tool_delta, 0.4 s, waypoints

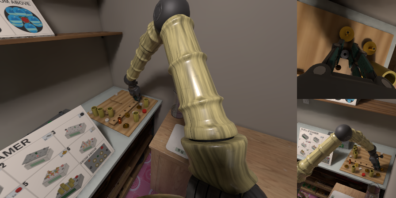R -92 531 790, 18 93 32, 88 0 -48, 24. Base. Camera 571, 0 56 83, 100 0 0

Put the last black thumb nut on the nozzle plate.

R507499481500500498476 B500500500
